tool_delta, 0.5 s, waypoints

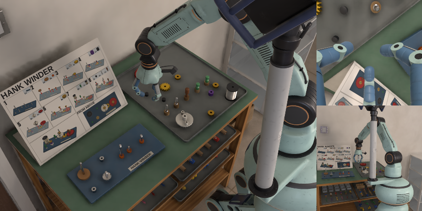R -30 1047 954, 0 100 -1, -44 0 -90, 44, tips 0 -36 145, 23 14 144, -24 14 144. Base. Camera 1162, 0 76 65, 100 0 0

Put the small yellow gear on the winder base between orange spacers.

R497377530500500502511t500500501i507504502m493504502
